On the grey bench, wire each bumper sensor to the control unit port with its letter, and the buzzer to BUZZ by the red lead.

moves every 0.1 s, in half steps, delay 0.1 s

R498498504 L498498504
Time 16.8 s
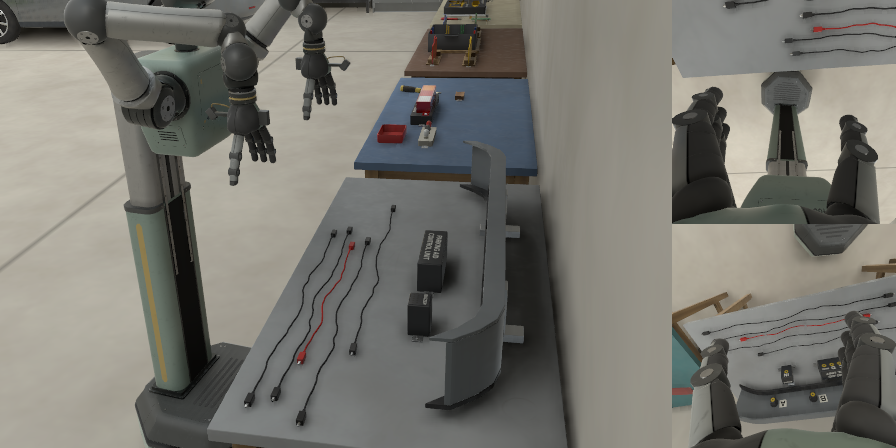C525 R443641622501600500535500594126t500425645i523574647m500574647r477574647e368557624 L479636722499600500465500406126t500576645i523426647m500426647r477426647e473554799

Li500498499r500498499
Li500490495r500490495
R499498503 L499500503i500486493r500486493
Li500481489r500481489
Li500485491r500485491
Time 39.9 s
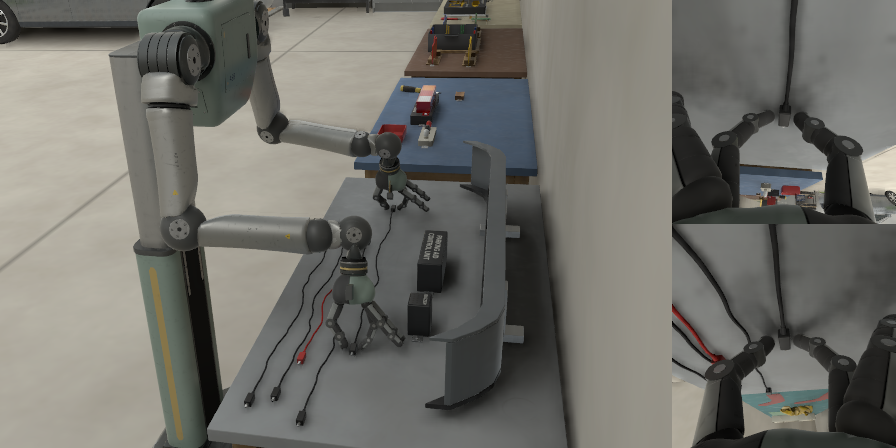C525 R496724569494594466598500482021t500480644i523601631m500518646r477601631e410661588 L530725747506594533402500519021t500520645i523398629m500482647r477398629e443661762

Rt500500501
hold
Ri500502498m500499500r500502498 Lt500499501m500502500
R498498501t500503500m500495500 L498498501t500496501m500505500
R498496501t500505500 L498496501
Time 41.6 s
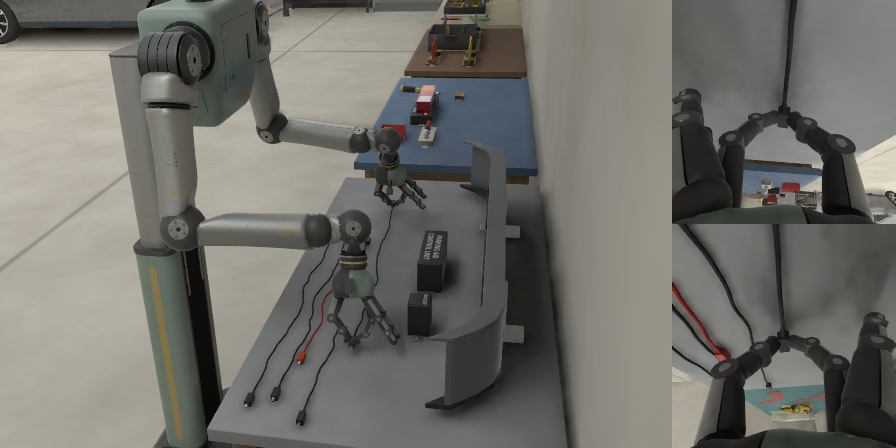C525 R496719569494594466598500482007t500487643i523589640m500511645r477589640e409661588 L530720747507594533402500519006t500512644i523409639m500488646r477409639e443661762

R497464499i500498501r500498501 L498462501
R497476499i500496502r500496502 L498476501i500505502r500505502
R498488501i500495503r500495503 L498488501i500502501r500502501
Li500502501r500502501
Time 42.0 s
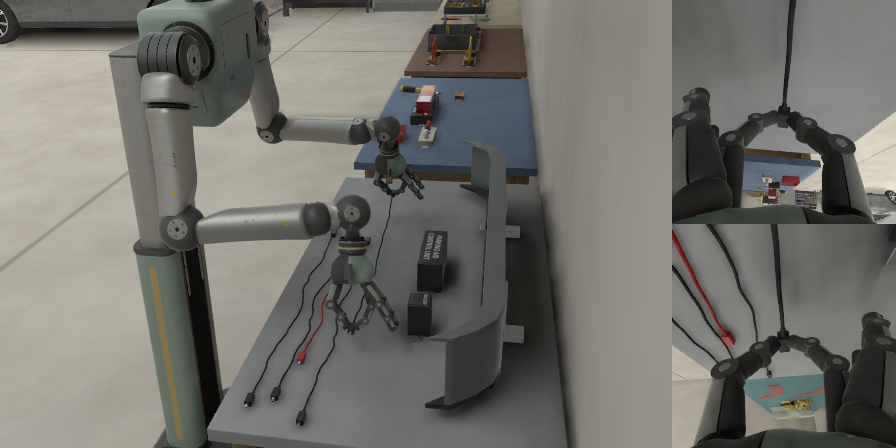C525 R496711569494594466598500482007t500487643i523587641m500511645r477587641e409661588 L530712747507594533402500519006t500512644i523416643m500488646r477416643e443661762

Ri500496502m500451458r500496502 Li500503501r500503501
hold
hold
R510490513500488500500i500498501r500498501 L496490480501512497500i500502501r500502501
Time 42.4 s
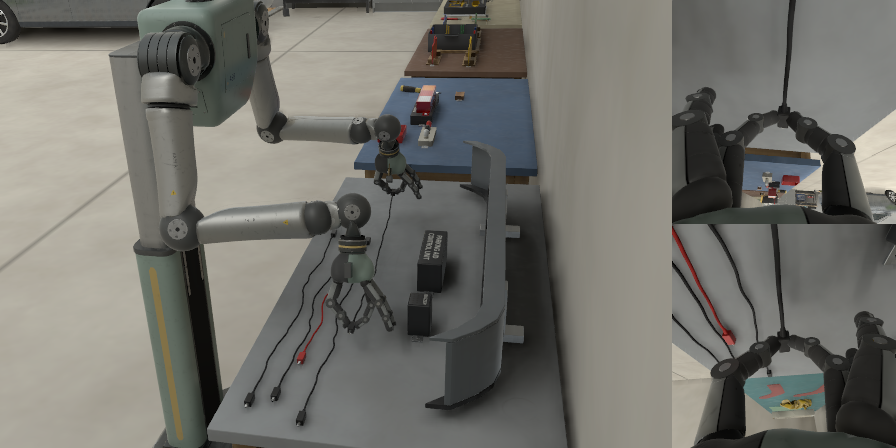C525 R496711569494594466598500482007t500487643i523582644m500511645r477582644e409661588 L530712747506594533402500519006t500512644i523420644m500488646r477420644e443661762

R521482528500476500500 L495482459501524497500
R531474541500464500500 L493476440501536497500
R537470549500456500500 L493470424500546496500
R542468556500452500500 L491468416498552496500
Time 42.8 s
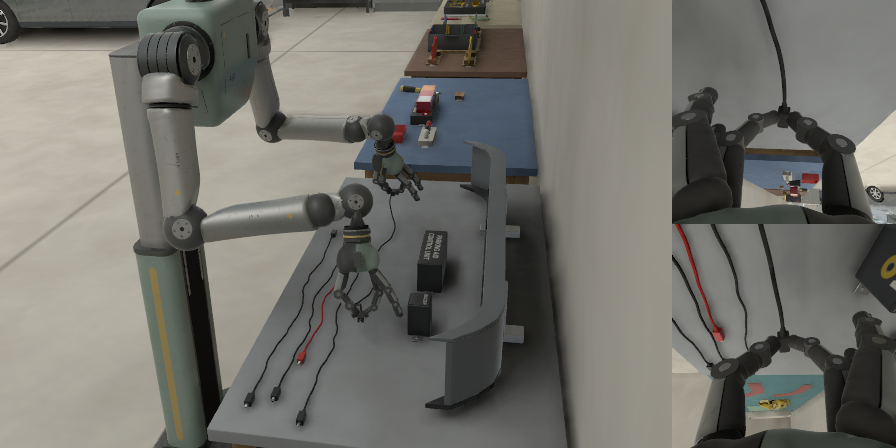C525 R502706575501594466600500503007t500487643i523580644m500511645r477580644e411661589 L529708737515594531408502539006t500512644i523422645m500488646r477422645e442661763

R546466558500448500500 L490468415498554496500
R548466558500448500500 L489474411498554495500
R548466558500448500500 L488482405496554495500
R550470554500448500500 L486494401494552496500
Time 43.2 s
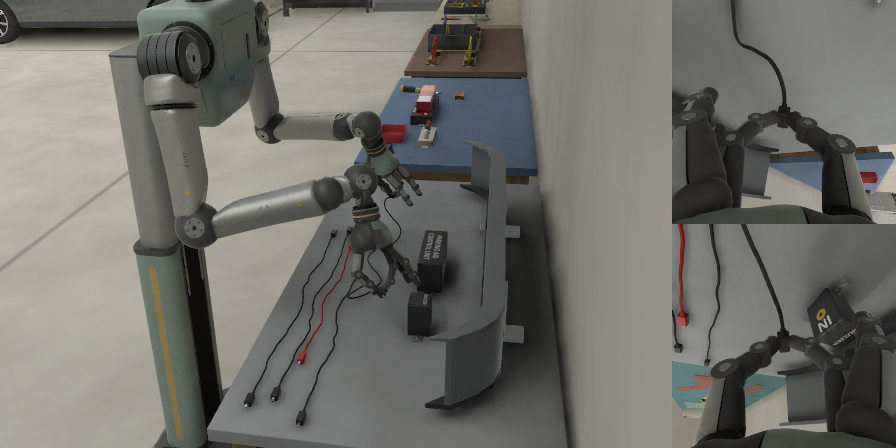C525 R513699587514594469591500541007t500487643i523580644m500511645r477580644e416662593 L528702717530593520431506573006t500512644i523422645m500488646r477422645e442661762

R555478554500448500500 L485504397491552495500
R564486550500448500500 L483510398492552497500
R570494548500448500500 L483512398492552497500
R573500546499448498500 L485512397492552497500t500466478m500551455
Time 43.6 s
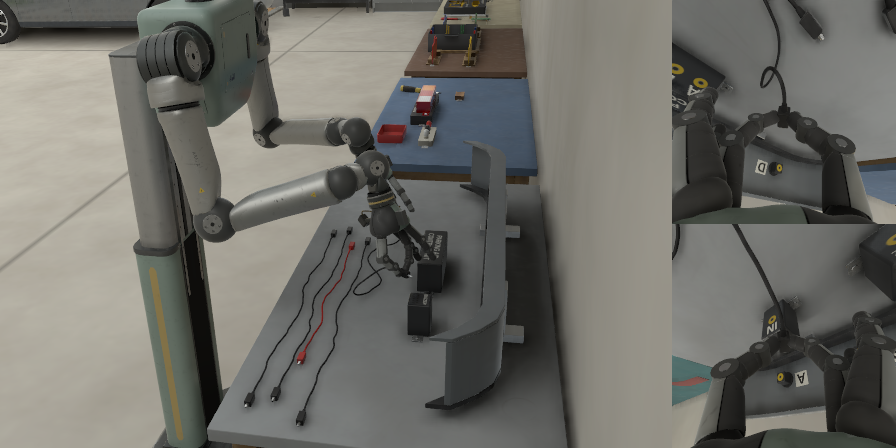C525 R527695599525594477568500573007t500487643i523580644m500511645r477580644e425663600 L525703695536593501465512593006t500512644i523422645m500488646r477422645e441663757

R574504544499450498500 L486512399490550498500
R578510537499448498500 L493520400491552500500
R578516529499450498500 L502528407493552499500
R577524510498462496500 L522536427496544495500
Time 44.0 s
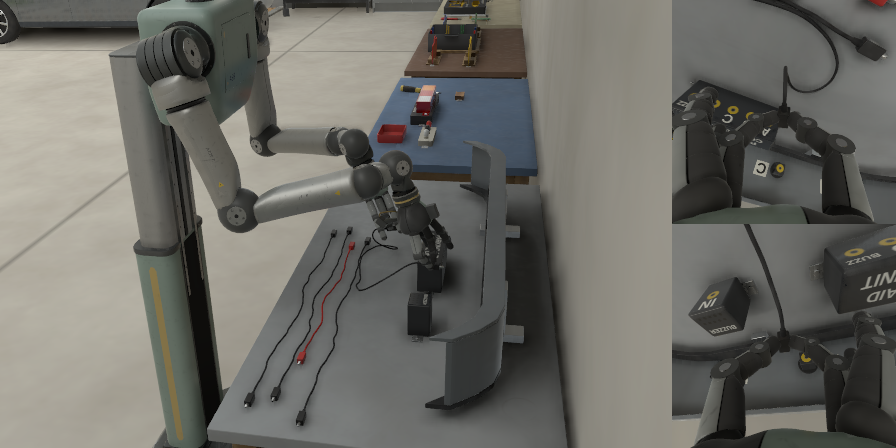C525 R547698609533594489530500595007t500487643i523580644m500511645r477580644e441659606 L523707669533592479508519598006t500512644i523422645m500488646r477422645e440666743

R573530492500474496500 L543540448498534495500
R559526485500488496500 L549532472498520496500
R541516488 L542518486
R519504494 L523506497
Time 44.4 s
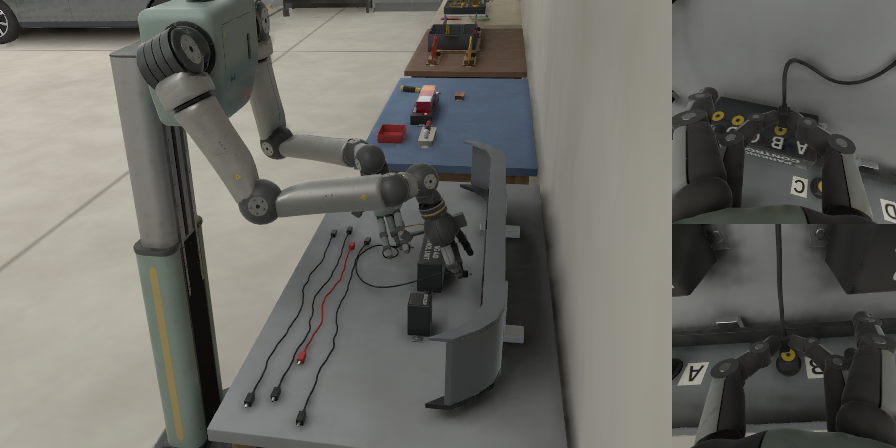C525 R560704607536593493519500598007t500487643i523580644m500511645r477580644e451653602 L532715661531591472525520595006t500512644i523422645m500488646r477422645e449665738

hold
hold
hold
hold
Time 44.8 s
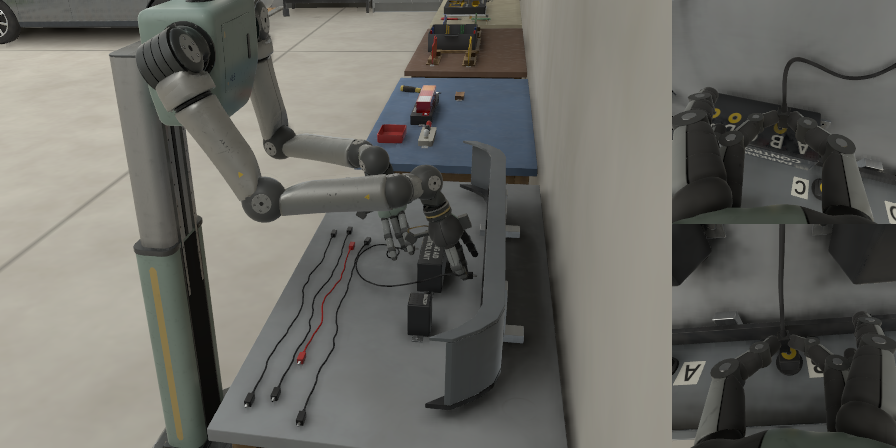C525 R561704607536593493519500598007t500487643i523580644m500511645r477580644e451652602 L533715661532591472525520595006t500512644i523422645m500488646r477422645e450665738

hold
R500500500
hold
R498498501500498500500 L498498501
